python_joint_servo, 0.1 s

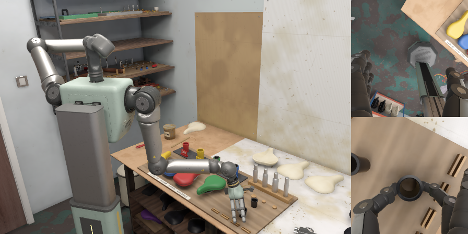R joints 1 -1 73 94 31 -73 79, 140 -675 49, -4 -32 -95, -100 5 3, 31, tips 0 -25 144, 23 94 137, 0 23 146, -23 93 137. L joints 149 43 -128 116 -79 38 -118, 451 262 537, 0 0 -100, 0 -100 0, 126, tips 0 76 145, 23 -74 147, 0 -74 147, -23 -74 147. Torso joints 870. Base. Camera -1139 -769 1059, 88 29 -36, 29 -95 -5
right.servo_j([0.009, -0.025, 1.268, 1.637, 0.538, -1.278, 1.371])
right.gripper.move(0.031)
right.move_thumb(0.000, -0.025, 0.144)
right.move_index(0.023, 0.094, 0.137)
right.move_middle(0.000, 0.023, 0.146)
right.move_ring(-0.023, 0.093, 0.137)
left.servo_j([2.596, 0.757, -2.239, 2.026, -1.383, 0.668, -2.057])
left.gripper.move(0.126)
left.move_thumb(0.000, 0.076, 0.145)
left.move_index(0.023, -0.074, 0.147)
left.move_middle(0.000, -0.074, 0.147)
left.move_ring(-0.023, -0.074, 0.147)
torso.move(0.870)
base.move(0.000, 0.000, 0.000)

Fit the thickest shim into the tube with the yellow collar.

right.gripper.move(0.016)
right.move_thumb(0.000, 0.001, 0.134)
right.move_index(0.023, 0.089, 0.139)
right.move_middle(0.000, -0.017, 0.125)
right.move_ring(-0.023, 0.089, 0.139)
